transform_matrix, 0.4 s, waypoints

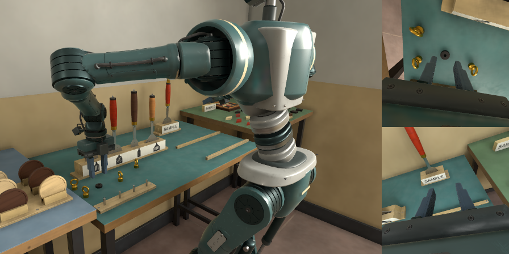R 474 -331 207, 87 -7 -50, -9 -100 0, 42. L 427 321 57, 0 0 -100, 1 -100 0, 36. Base. Camera -373 782 502, 62 -72 -30, -75 -66 4
right matrix: 0.494 -0.087 0.865 0.474 -0.046 -0.996 -0.074 -0.331 0.868 -0.003 -0.496 0.207; gripper: 0.042
left matrix: 1.000 0.014 -0.003 0.427 0.014 -1.000 -0.003 0.321 -0.003 0.003 -1.000 0.057; gripper: 0.036
base: 0.000 0.000 0.000

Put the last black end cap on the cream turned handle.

right matrix: 0.493 -0.087 0.865 0.474 -0.046 -0.996 -0.074 -0.331 0.869 -0.003 -0.496 0.207
left matrix: 1.000 0.005 0.007 0.427 0.005 -1.000 -0.001 0.322 0.007 0.001 -1.000 0.014
